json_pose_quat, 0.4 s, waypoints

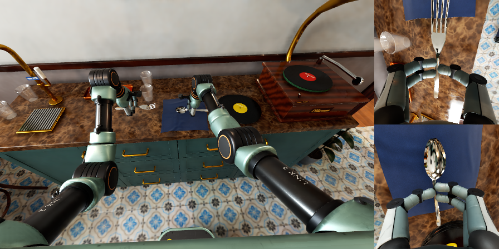R 718 -44 957, 28 17 -95, 96 -1 28, 0, tips 0 -11 130, 12 5 131, -12 5 131. L 663 234 1041, 37 -10 -92, -93 -1 -37, 1, tips 0 10 129, 12 -8 131, -12 -8 130. Base. Camera 132 -2 1559, 62 -2 -78, -4 -100 0
{"right": {"position": [0.718, -0.044, 0.957], "rotation": [0.041, 0.691, 0.704, 0.159], "gripper": 0.000, "thumb": [0.000, -0.011, 0.130], "index": [0.012, 0.005, 0.131], "middle": [-0.012, 0.005, 0.131]}, "left": {"position": [0.663, 0.234, 1.041], "rotation": [0.099, -0.689, 0.698, -0.169], "gripper": 0.001, "thumb": [0.000, 0.010, 0.129], "index": [0.012, -0.008, 0.131], "middle": [-0.012, -0.008, 0.130]}, "base": [0.000, 0.000, 0.000]}

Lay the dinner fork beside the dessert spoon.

{"right": {"position": [0.721, -0.011, 0.918], "rotation": [0.067, 0.684, 0.700, 0.195], "thumb": [0.000, -0.008, 0.129], "index": [0.012, 0.001, 0.127], "middle": [-0.012, 0.004, 0.131]}, "left": {"gripper": 0.000, "thumb": [0.000, 0.005, 0.126], "index": [0.012, -0.001, 0.127], "middle": [-0.012, -0.003, 0.127]}}
